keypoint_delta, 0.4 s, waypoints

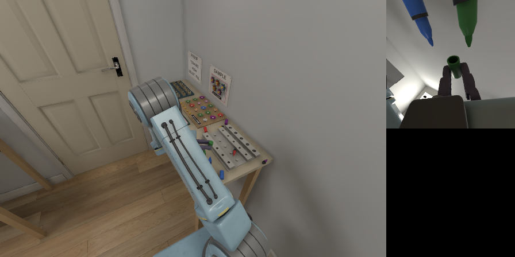R 64 506 457, 100 0 -6, 6 -1 100, 18. Camera 663, 0 66 75, 100 0 0

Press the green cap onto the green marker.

R486530483500460553489460533
